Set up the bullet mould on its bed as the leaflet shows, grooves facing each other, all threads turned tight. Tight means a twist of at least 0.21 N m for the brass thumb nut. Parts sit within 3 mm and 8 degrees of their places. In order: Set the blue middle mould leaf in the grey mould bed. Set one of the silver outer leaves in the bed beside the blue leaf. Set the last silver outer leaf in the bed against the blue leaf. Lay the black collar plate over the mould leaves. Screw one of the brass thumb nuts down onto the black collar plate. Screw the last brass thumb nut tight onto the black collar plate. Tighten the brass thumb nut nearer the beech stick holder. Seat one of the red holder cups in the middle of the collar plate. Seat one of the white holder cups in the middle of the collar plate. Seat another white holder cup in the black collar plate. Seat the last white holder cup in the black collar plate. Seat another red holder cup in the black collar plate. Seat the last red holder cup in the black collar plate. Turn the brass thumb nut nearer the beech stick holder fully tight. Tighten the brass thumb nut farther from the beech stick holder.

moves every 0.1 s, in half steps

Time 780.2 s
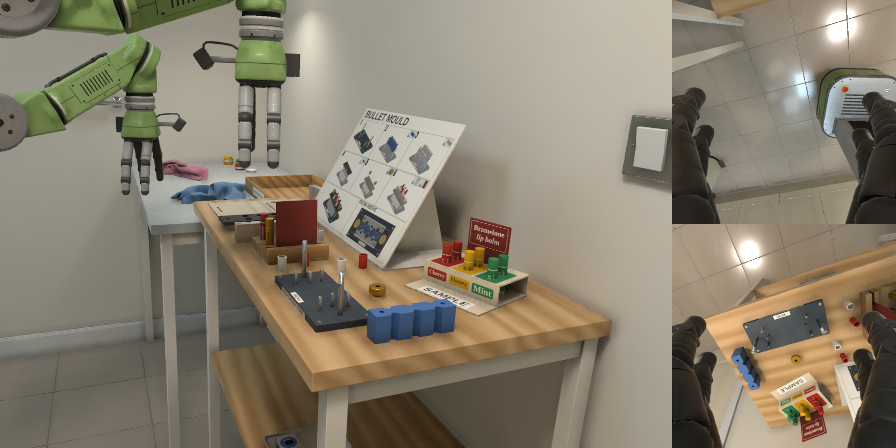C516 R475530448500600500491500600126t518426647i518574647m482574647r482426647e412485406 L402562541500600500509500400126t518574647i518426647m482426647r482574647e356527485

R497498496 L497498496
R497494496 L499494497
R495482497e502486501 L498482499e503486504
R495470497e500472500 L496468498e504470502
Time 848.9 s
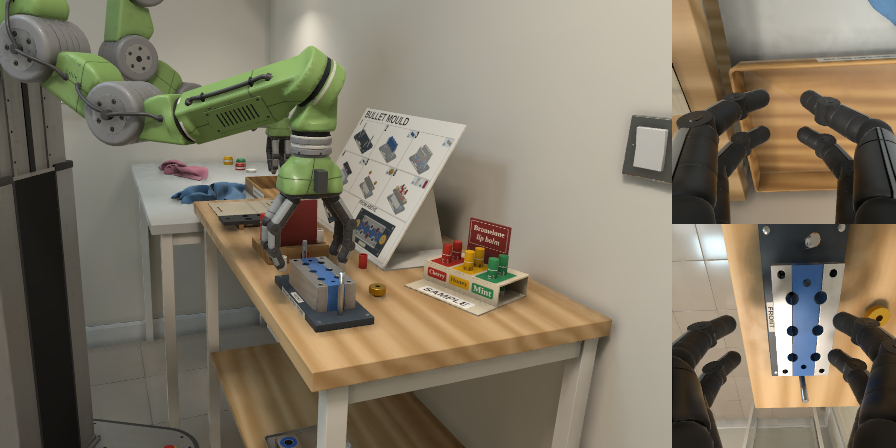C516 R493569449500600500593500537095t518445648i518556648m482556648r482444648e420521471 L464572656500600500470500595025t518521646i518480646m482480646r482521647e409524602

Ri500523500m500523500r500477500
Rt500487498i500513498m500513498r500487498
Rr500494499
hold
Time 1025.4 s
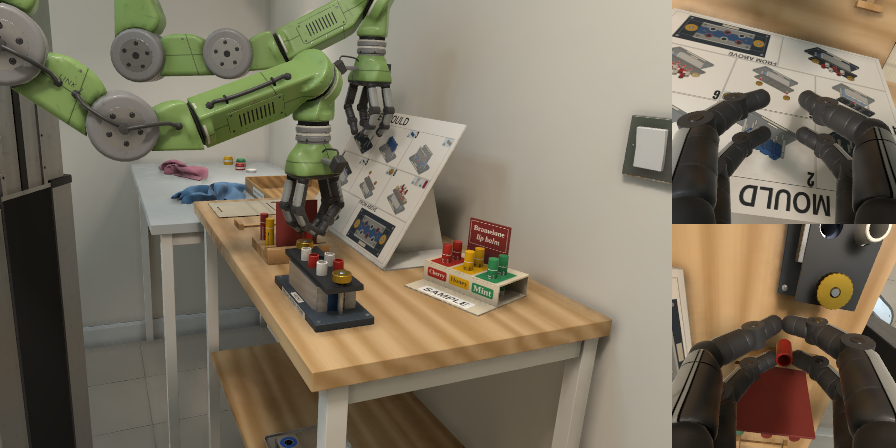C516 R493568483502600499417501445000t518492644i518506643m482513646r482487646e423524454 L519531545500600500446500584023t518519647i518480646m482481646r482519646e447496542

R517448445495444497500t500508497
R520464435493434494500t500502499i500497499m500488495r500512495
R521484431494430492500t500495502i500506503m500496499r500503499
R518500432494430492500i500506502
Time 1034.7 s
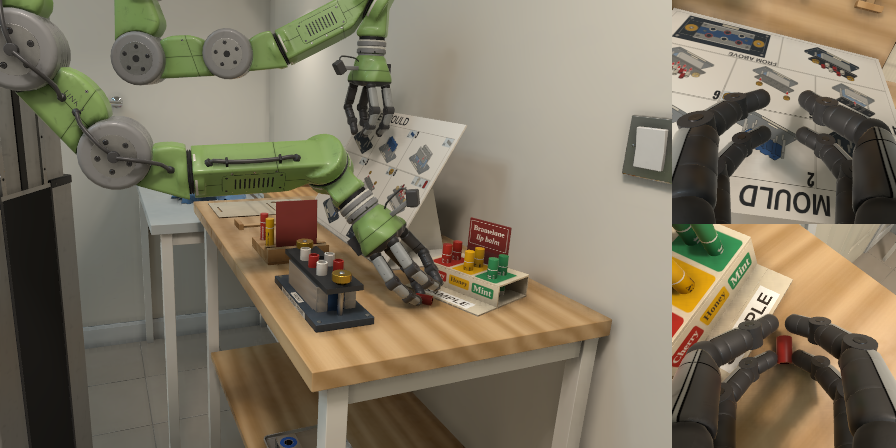C516 R539582452565571474463500407004t519489645i518509644m482514646r482486646e423533449 L519531545500600500446500584023t518519647i518480646m482481646r482519646e447496542

R495470497505508512500i500491496
R493474496507512519500
R491480495512514526500t499500500i500499500m500490496r500510496
R487490494516516531500t500496502i500506503m500496499r500504499
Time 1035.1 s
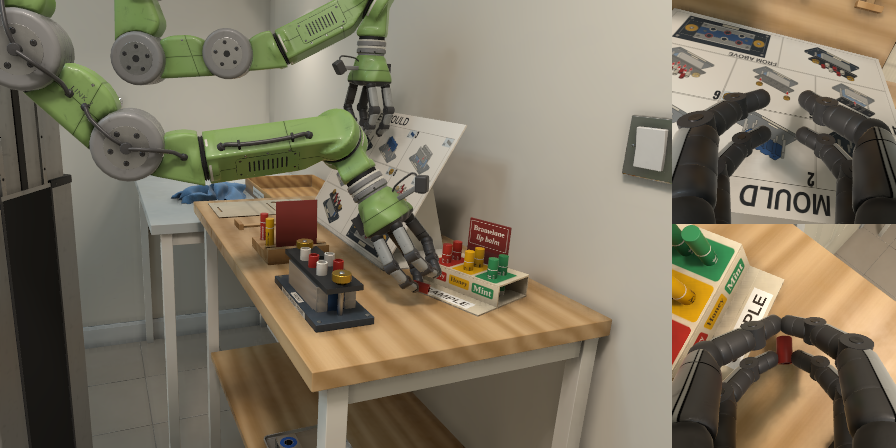C516 R538577451556579474458500409000t519492644i518504643m482513646r482487646e428529450 L519530545500600500446500584023t518519647i518480646m482481646r482519646e447496542

R489494495518518532500i500506502
R489498495518518532500t500499501i500502501m500493498r500506498
R488500492518518532500t500504498i500494497m500487495r500512495
R488500491520518532500t500506497i500491496m500485494r500515494
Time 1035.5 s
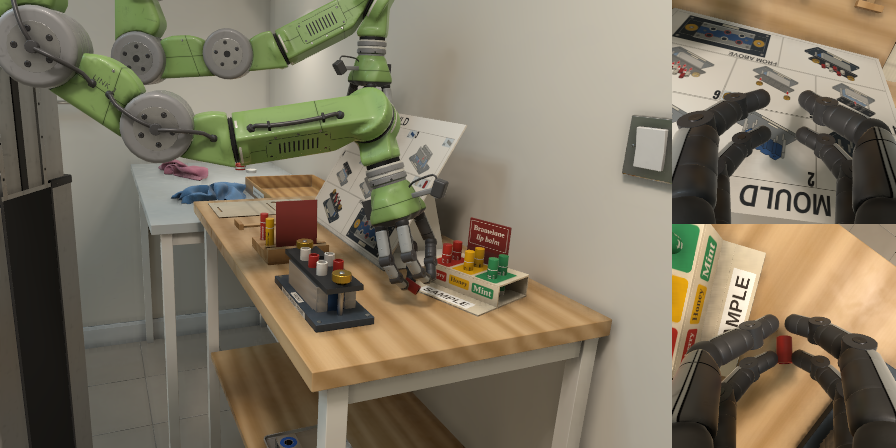C516 R535577450533592480446500416004t518489645i518509645m482514647r482486646e439522449 L519531545500600500446500584023t518519647i518480646m482481646r482519646e447496541

R488502492523518531500
R486504492523518529500m500486494r500514494
R486506492523518529500t500497501i500505502m500495498r500505498
R488506492524518527500t500496502i500506502m500496498r500503499
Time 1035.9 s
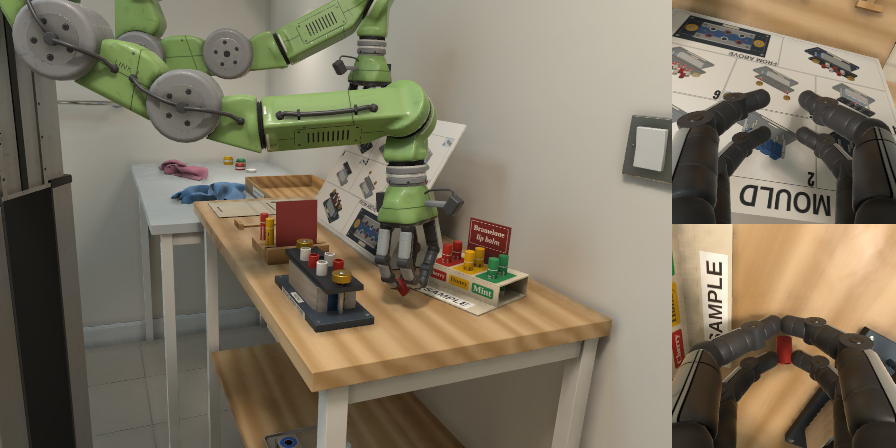C516 R532578449509599493435500424000t518492644i518504643m482513647r482487646e450514446 L519530545500600500446500584023t518519647i518480646m482481646r482519646e447496541

R488508491524518525500i500505502
R488508491525518523500t500502499i500498499m500490496r500509496
R488508492521514520500t500507497i500491496m500485494r500515494
R489510493517510515500
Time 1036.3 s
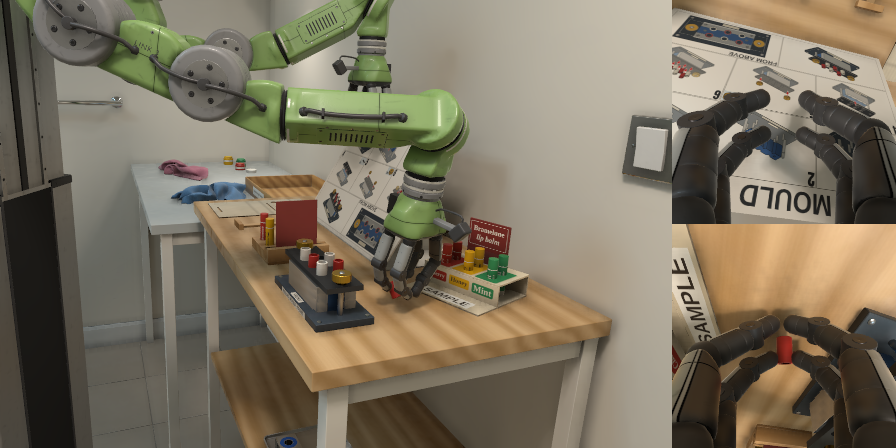C516 R529581448489599513425500434000t518491644i518506643m482514646r482487646e459507441 L519530545500600500446500584023t518519647i518480646m482481646r482519646e447496541

R493512496510508509500t500504498
R494510498507504504500t500499500i500499500m500490496r500509497
R494506498t500496502i500505502m500496499r500503499
Rt500496502
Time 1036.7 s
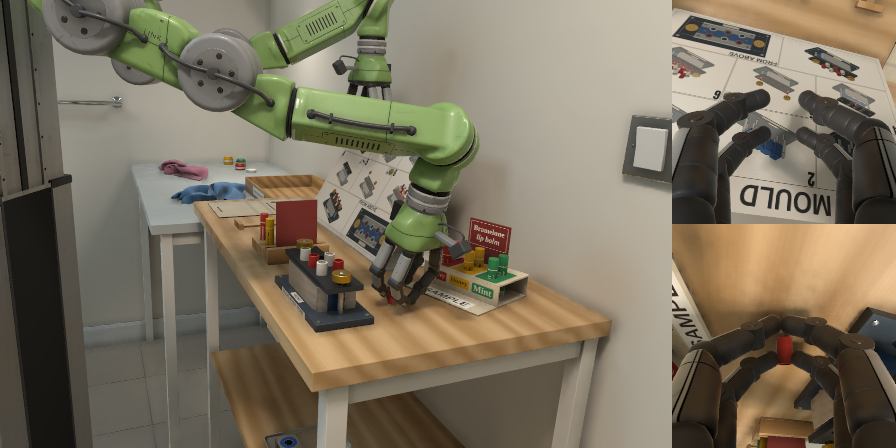C516 R528583448485597519423500437000t518491644i518506643m482514646r482487646e462504439 L519530545500600500446500584023t518519647i518480646m482481646r482519646e447496542

Rt500499501i500502501m500494498r500506498
Rt500504498i500495498m500488495r500512495
Rt500506497i500491496m500485494r500514494
hold
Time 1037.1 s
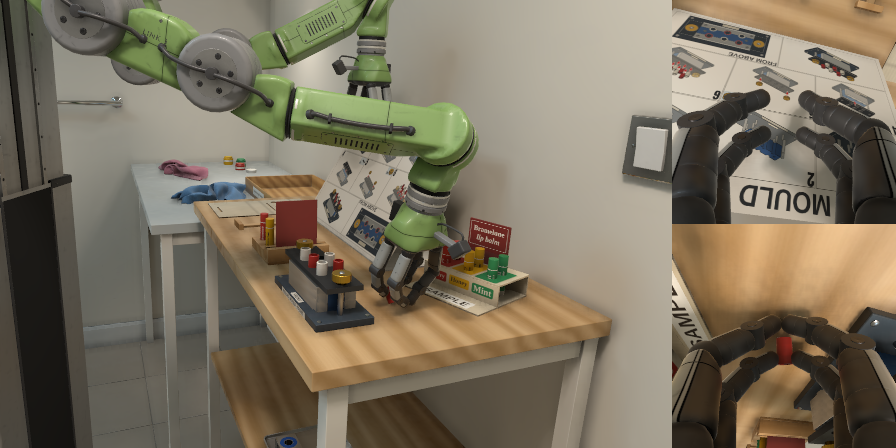C516 R528583448485597519423501437000t518492644i518505643m482514646r482488645e462504439 L519530545500600500446500584023t518519647i518480646m482481646r482519646e447496542

Rt500502499i500497499m500488495r500511496
R496500499t500496502i500506503m500496499r500503500
hold
R496502499t500497501i500504501m500495498r500505499
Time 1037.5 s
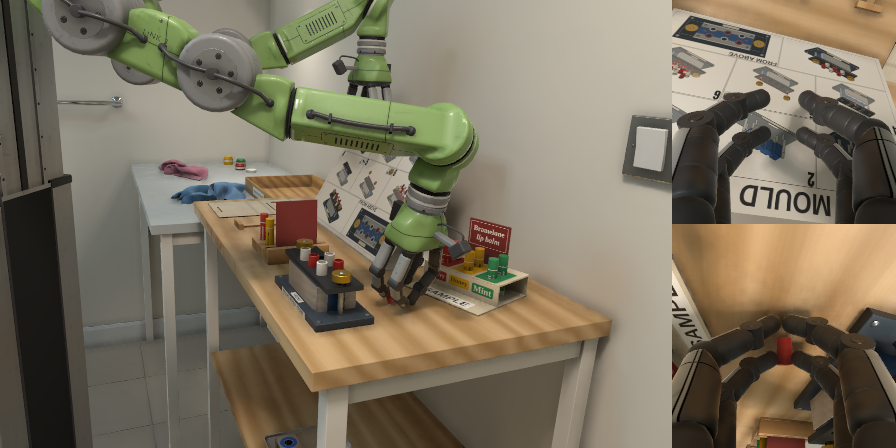C516 R528583448485597519423501437003t518489645i518508645m482514646r482486646e462504439 L519530545500600500446500584023t518519647i518480646m482481646r482519646e447496542

Rt500503499i500495498m500489496r500511496
R496500499t500507497i500491495m500486494r500515494
hold
R499502496
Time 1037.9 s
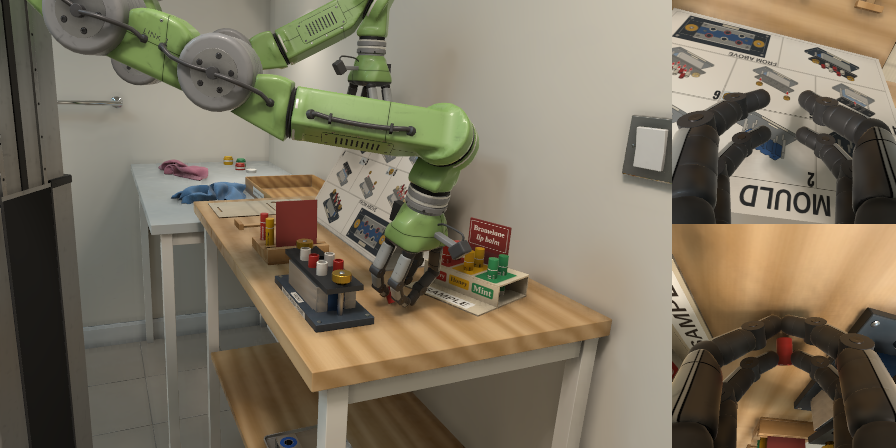C516 R528583448485597519423501437000t518492644i518505643m482513646r482487646e462504439 L519530545500600500446500584023t518519647i518480646m482481646r482519646e447496541

Rt500498501i500503502m500493498r500506498
R500500494t500496502i500506503m500496499r500503499
R500500494i500505502
R499502496t500500499i500499500m500492497r500508497
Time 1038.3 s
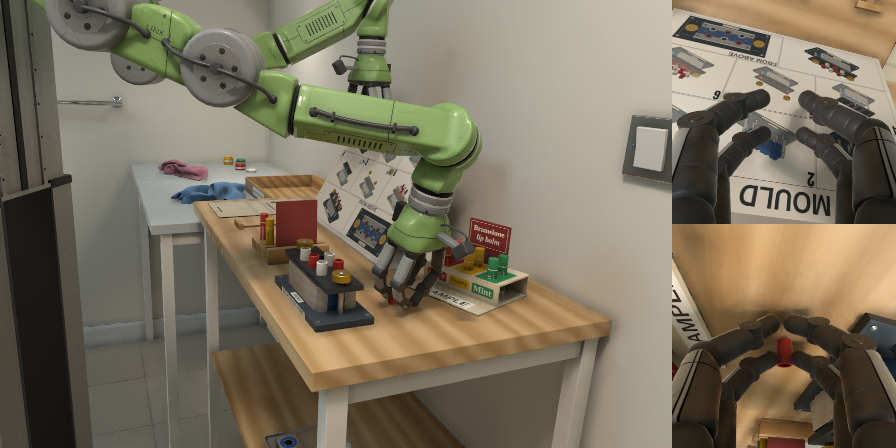C516 R529583447485597519423501437004t518489645i518509645m482514646r482486646e464502438 L519530545500600500446500584023t518519647i518480646m482481646r482519646e447496542

R499502496t500505497i500492496m500487494r500514494
R499502496t500506497i500491496m500486494
R499502496
R499500496t500502500i500497499m500489496r500512496
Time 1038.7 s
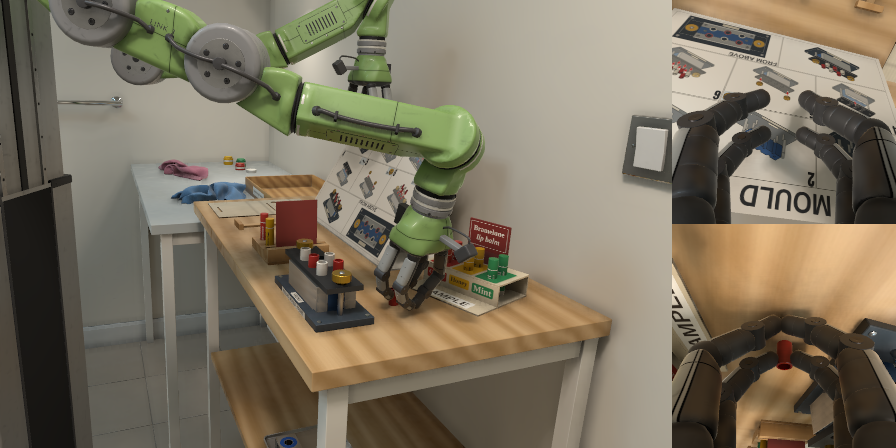C516 R530584446485597519423501437000t518492643i518505643m482513646r482487646e465501438 L519530545500600500446500584023t518519647i518480646m482481646r482519646e447496542

Rt500496502i500505502m500497499r500504499
hold
R496500499t500497501m500495499r500505499
Rt500503498i500496498m500489496r500511496
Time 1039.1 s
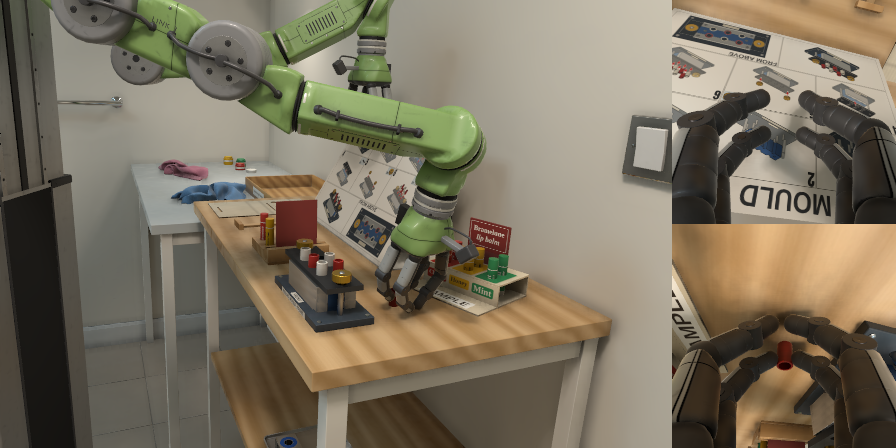C516 R530584445485597519423500436004t518488645i518509644m482514646r482487646e465500438 L519530545500600500446500584023t518519647i518480646m482481646r482519646e447496541

Rt500506497i500491496m500486494r500514494
Rm500486494
Ri500495498
Rt500499501i500502501m500493498r500507498
Rt500496502i500506502m500497499r500503499
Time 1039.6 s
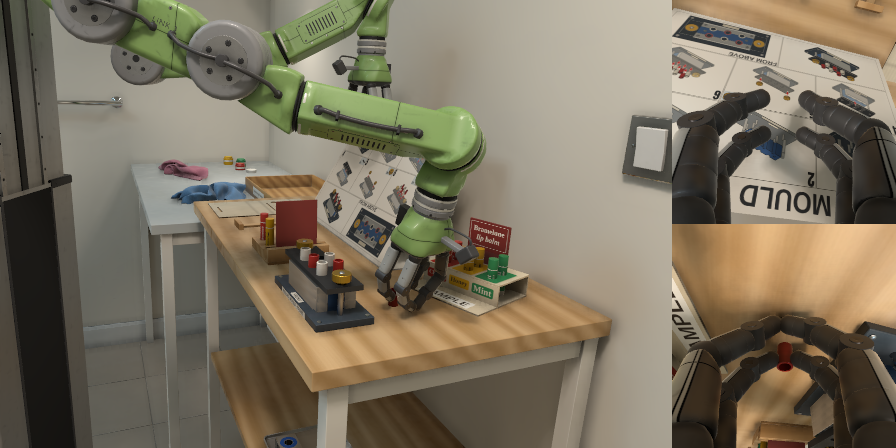C516 R530584445485597519423500437000t518491644i518505643m482513646r482488646e465500438 L519530545500600500446500584023t518519647i518480646m482481646r482519646e447496541

hold
Rt500499501i500501501m500493498r500506498
Rt500505498i500494497m500488495r500512495
Rt500507497i500491496m500486494r500514494
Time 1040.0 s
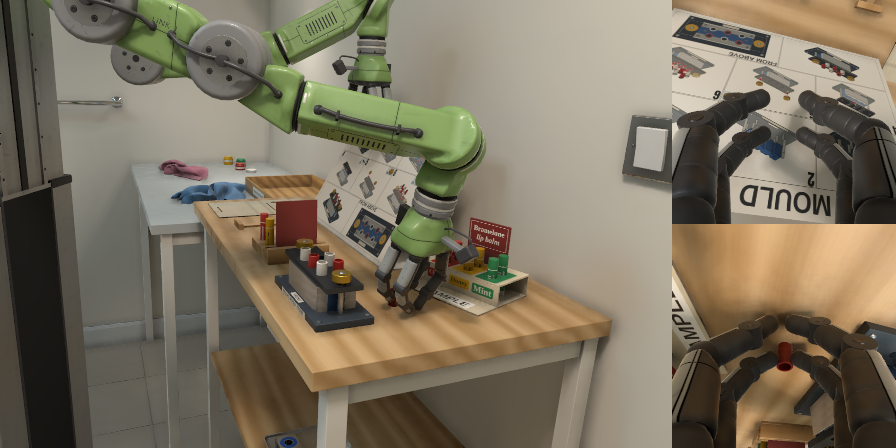C516 R530584445485597519423500437004t518489645i518509644m482513646r482487646e465500438 L519530545500600500446500584023t518519647i518480646m482481646r482519646e447496541

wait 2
Rt500498501i500502502m500494498r500506498
Rt500496501i500505502m500497499r500503499
Rt500496501i500505502
Rt500500499i500500499m500492498r500507498
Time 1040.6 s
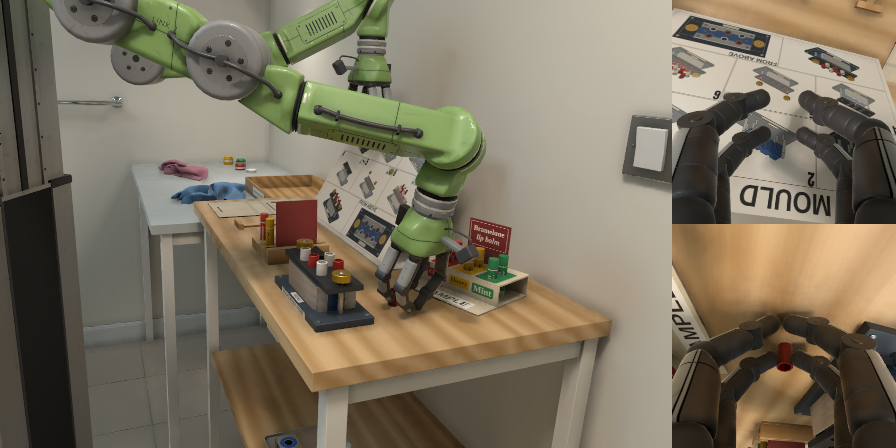C516 R530584445485597519423500437003t518489645i518508644m482513646r482487646e465500438 L519530545500600500446500584023t518519647i518480646m482481646r482519646e447496542

Rt500505498i500493497m500487495r500513495
Rt500506498i500491497m500486495r500514495
hold
Rt500502499i500498499m500489495r500511495
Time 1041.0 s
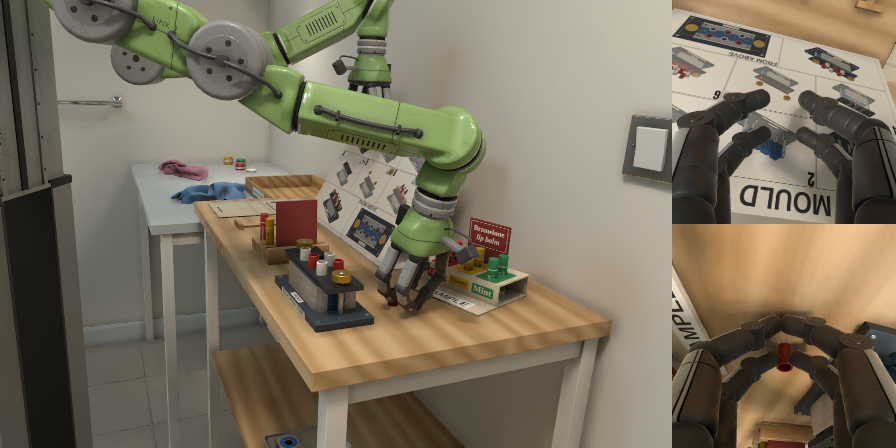C516 R530584445485597519423500437000t518492644i518504643m482513646r482488646e465500438 L519530545500600500446500584023t518519647i518480646m482481646r482519646e447496541

Rt500496502i500506502m500497499r500503499
hold
Rt500497501i500504501m500496498r500504498
Rt500503498i500496498m500490496r500510496
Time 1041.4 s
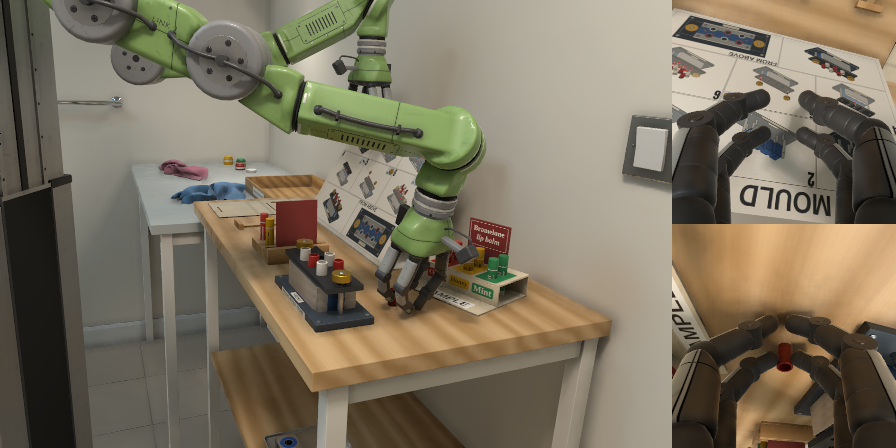C516 R530584445485597519423500437005t518488645i518509644m482513646r482487646e465500438 L519530545500600500446500584023t518519647i518480646m482481646r482519646e447496542

Rt500507497i500491496m500486494r500514494
hold
Rr500513495
Rt500498501i500502501m500494498r500506498
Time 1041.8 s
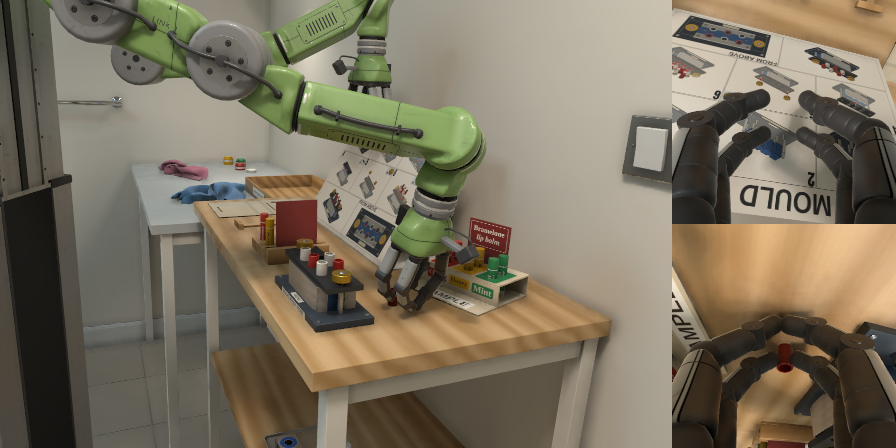C516 R530584445485597519423500437000t518492644i518505643m482512645r482488645e465500438 L519530545500600500446500584023t518519647i518480646m482481646r482519646e447496541

Rt500496502i500505503m500497500r500503500
Ri500505502m500497499r500503499
Rt500500499i500499500m500493497r500507497
Rt500504498i500494497m500488495r500512495
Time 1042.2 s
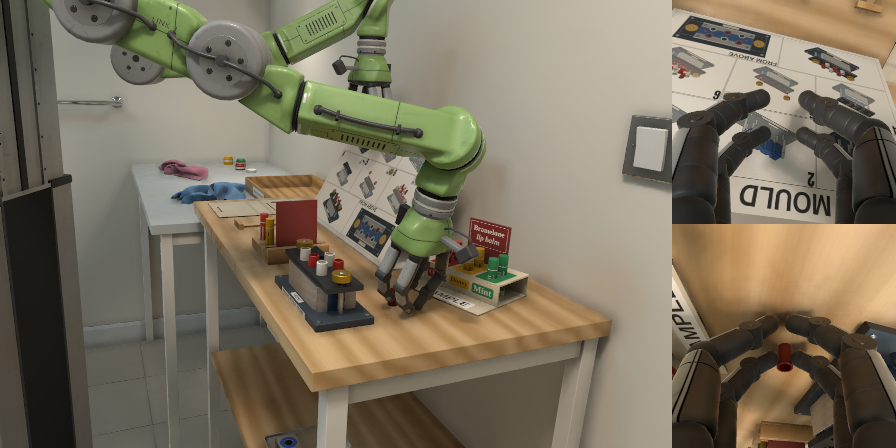C516 R530584445485597519423501437004t518489645i518509645m482513646r482487646e465500438 L519530545500600500446500584023t518519647i518480646m482481646r482519646e447496542

Rt500502499i500496498m500491496r500509496
Rt500495501i500506501m500499499r500500499
Rt500489503i500514504m500507501r500492501
Rt500488502i500515503m500514503r500486503
